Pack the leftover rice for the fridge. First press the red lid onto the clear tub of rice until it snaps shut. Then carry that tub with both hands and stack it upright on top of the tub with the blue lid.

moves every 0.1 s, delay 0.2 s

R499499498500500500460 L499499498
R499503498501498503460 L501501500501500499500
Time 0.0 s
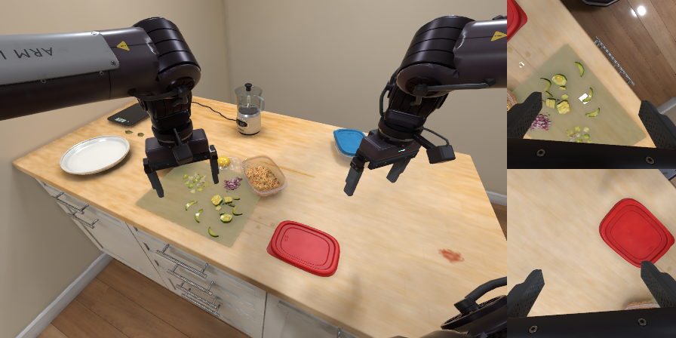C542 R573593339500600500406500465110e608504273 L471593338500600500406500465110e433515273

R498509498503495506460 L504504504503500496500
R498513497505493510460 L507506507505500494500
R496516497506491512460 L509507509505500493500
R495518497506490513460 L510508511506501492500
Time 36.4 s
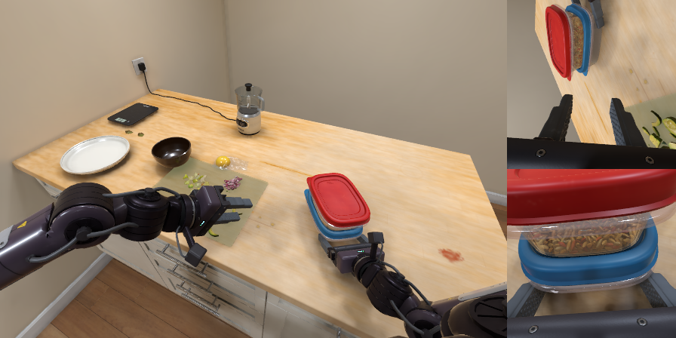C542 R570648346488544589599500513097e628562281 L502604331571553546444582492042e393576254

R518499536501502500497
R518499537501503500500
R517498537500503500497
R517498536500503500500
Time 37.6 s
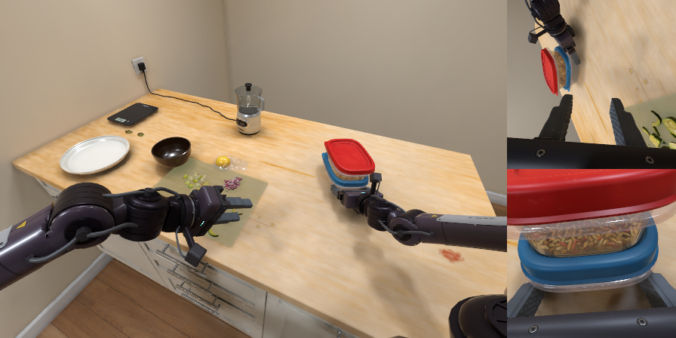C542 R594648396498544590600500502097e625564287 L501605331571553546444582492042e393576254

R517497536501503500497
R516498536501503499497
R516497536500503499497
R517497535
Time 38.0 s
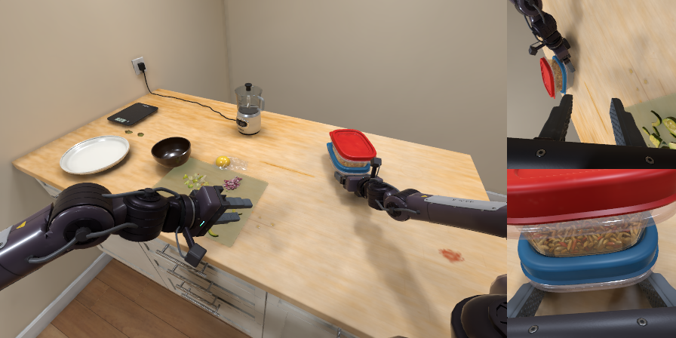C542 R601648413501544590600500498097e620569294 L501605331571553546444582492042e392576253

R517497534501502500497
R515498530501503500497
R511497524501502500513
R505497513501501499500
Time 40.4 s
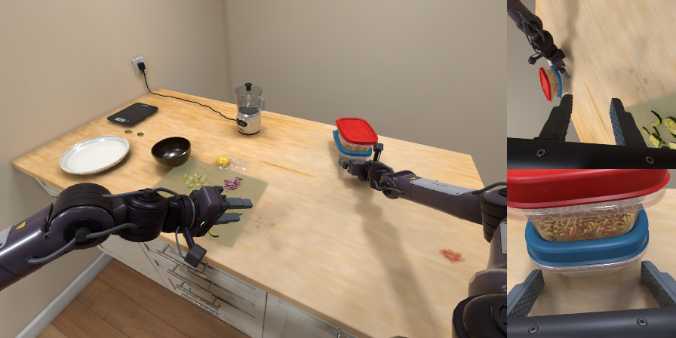C542 R610647424506544590600500494110e615572299 L502604331571553546444582492042e392576253

R497482471
R497476473
R498474474
R498477478
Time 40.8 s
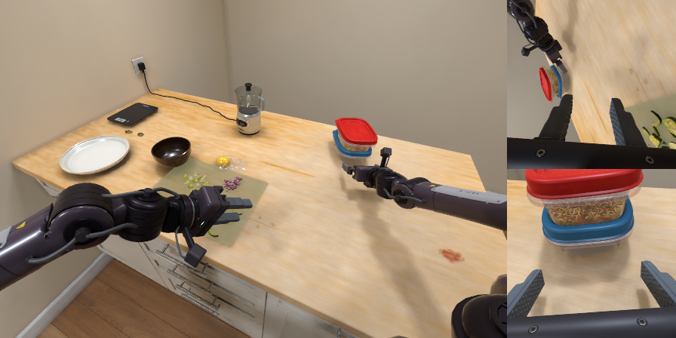C542 R609640412506544590600500494110e624565289 L501605331571553546444582492042e392576253

R498482484
R499490492
hold
hold
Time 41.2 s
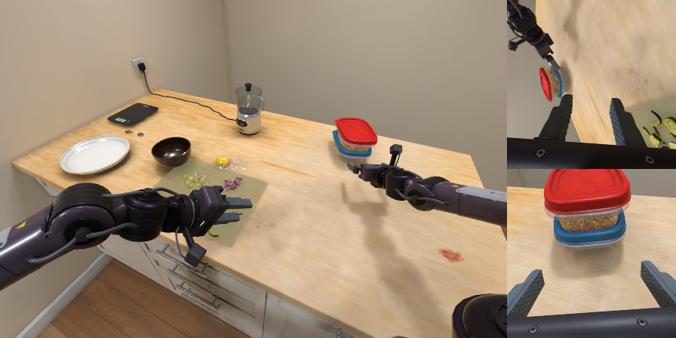C542 R609632405506543590600500494110e628559283 L501604331571553546444582492042e392576254

R499499499
hold
hold
hold
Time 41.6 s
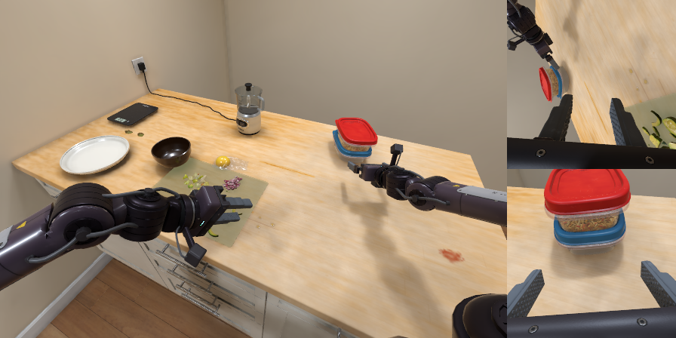C542 R609633405505544590600500494110e627559282 L501605331571553546444582492042e392576253

hold
hold
hold
hold
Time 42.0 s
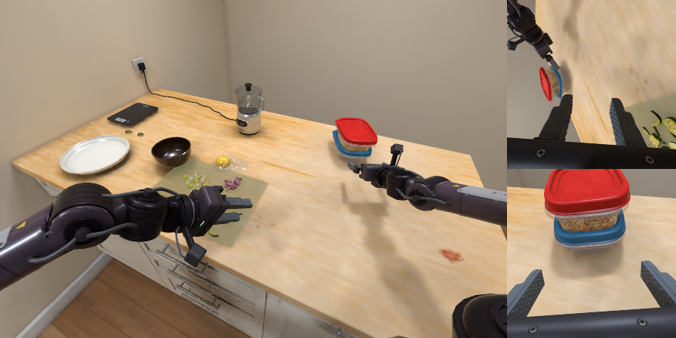C542 R609633405505544590600500494110e627559282 L501605331571553546444582492042e392576254

hold
hold
hold
hold
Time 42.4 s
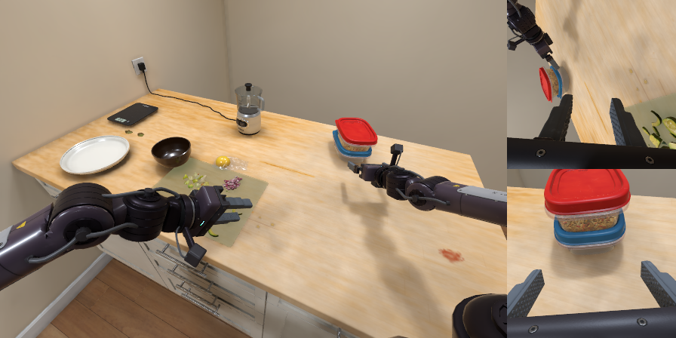C542 R609633405505544590600500494110e627559282 L501605331571553546444582492042e392576254

hold
hold
hold
hold
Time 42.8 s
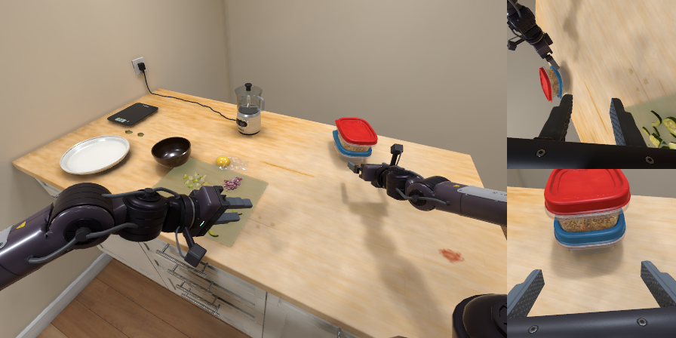C542 R609633405505544590600500494110e627559282 L501605331571553546444582492042e392576254

done
